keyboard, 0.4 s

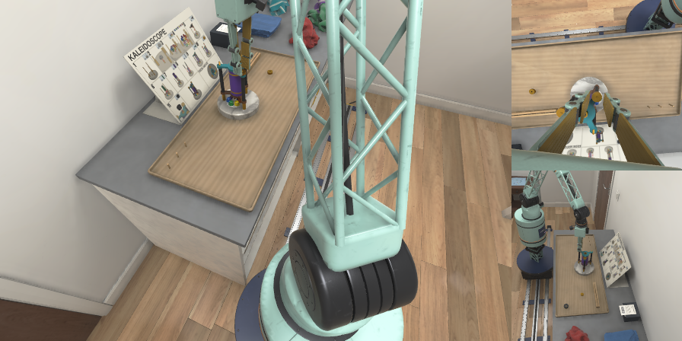R -49 487 793, 0 100 0, -58 0 -81, 36. Base. Camera 718, 0 82 57, 100 0 0

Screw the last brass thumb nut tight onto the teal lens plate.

> d9 r42 w24 q16 z4
